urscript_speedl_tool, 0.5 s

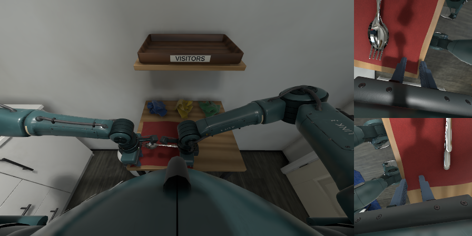R 34 504 207, 0 100 0, 1 0 100, 28. L -164 502 210, 1 100 -1, 1 -1 -100, 30. Base. Head 0 48. Camera 536, 0 74 67, 100 0 0

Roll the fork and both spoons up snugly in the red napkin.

speedl(in_tool([0.000, 0.000, 0.030, 0.00, 0.00, 0.00]), a=5) # right
rq_move(190) # right
speedl(in_tool([-0.001, -0.006, 0.030, 0.00, 0.00, 0.00]), a=5) # left
rq_move(186) # left
set_base([0.000, 0.000, 0.000])
set_head([0.00, 0.00])
